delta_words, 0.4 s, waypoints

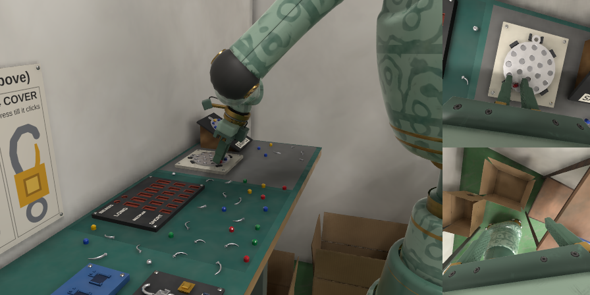R 646 239 1240, 0 100 0, 97 0 22, 110. L -10 362 1009, -35 93 15, 39 0 92, 18. Base. Camera 392, 0 31 95, 100 1 0

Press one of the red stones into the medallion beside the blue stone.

R right 0 L up 2 tipaway 0 open 5 B500500500
